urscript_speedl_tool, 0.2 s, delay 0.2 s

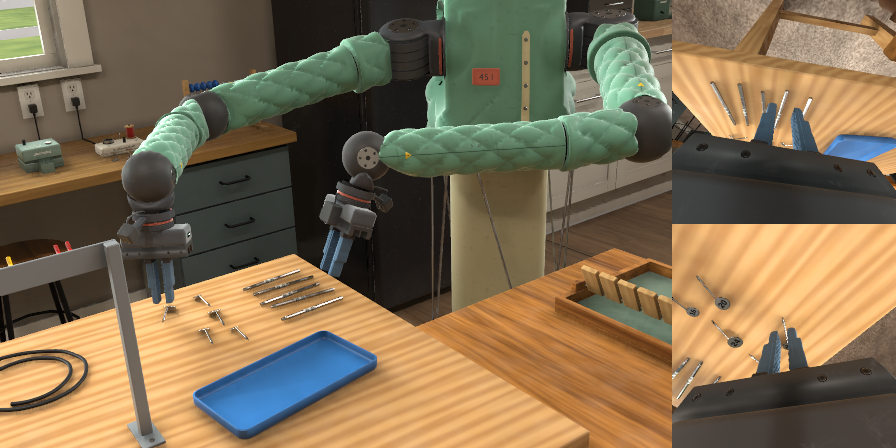R -335 561 1169, 0 99 -13, -100 0 3, 12. L -43 554 1235, -36 91 -19, 47 0 -88, 22. Camera 1402, -2 36 93, 100 6 0

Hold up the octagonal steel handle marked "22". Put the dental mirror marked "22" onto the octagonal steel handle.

speedl(in_tool([-0.005, 0.003, 0.040, 0.00, 0.00, 0.00]), a=5) # right
rq_move(228) # right
speedl(in_tool([0.014, 0.005, 0.064, 0.00, 0.00, 0.00]), a=5) # left
rq_move(204) # left
